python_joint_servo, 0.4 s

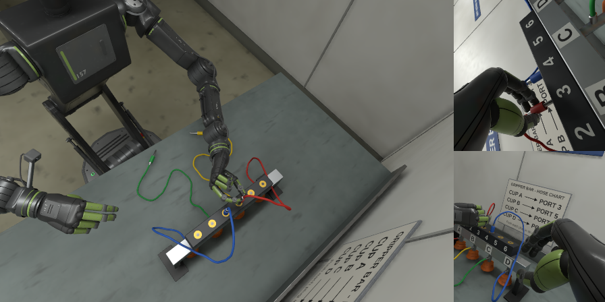R joints 117 87 -123 119 -94 6 -157, 502 -272 237, 47 53 -71, 78 14 61, 26, tips 15 26 125, 24 67 125, 7 67 125, -10 40 66, -21 39 59. L joints 58 16 -57 71 3 -4 -36, 724 -9 209, 100 -4 4, 5 99 -11, 7, tips 14 -35 125, 24 -58 126, 6 -56 124, -10 -42 56, -22 -41 51. Torso joints 421. Base. Camera 782 -275 919, -22 44 -87, 76 64 12
right.servo_j([2.051, 1.518, -2.145, 2.072, -1.635, 0.100, -2.738])
right.gripper.move(0.026)
right.move_thumb(0.015, 0.026, 0.125)
right.move_index(0.024, 0.067, 0.125)
right.move_middle(0.007, 0.067, 0.125)
right.move_ring(-0.010, 0.040, 0.066)
right.move_little(-0.021, 0.039, 0.059)
left.servo_j([1.007, 0.286, -0.995, 1.241, 0.045, -0.072, -0.634])
left.gripper.move(0.007)
left.move_thumb(0.014, -0.035, 0.125)
left.move_index(0.024, -0.058, 0.126)
left.move_middle(0.006, -0.056, 0.124)
left.move_ring(-0.010, -0.042, 0.056)
left.move_little(-0.022, -0.041, 0.051)
torso.move(0.421)
base.move(0.000, 0.000, 0.000)

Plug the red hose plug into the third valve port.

right.move_thumb(0.015, 0.026, 0.124)
right.move_middle(0.007, 0.068, 0.125)
left.servo_j([1.004, 0.287, -0.993, 1.245, 0.044, -0.072, -0.635])
left.gripper.move(0.000)
left.move_thumb(0.017, -0.058, 0.116)
left.move_index(0.022, -0.046, 0.121)
left.move_middle(0.006, -0.048, 0.121)
left.move_little(-0.021, -0.041, 0.051)
